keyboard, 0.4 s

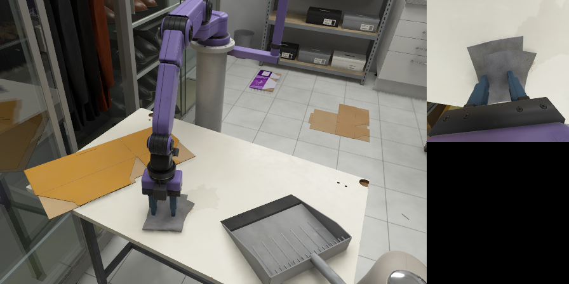R -99 663 612, 0 100 0, 100 0 -4, 42. Camera 677, 3 58 82, 100 -5 0

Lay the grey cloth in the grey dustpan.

> a19 w13
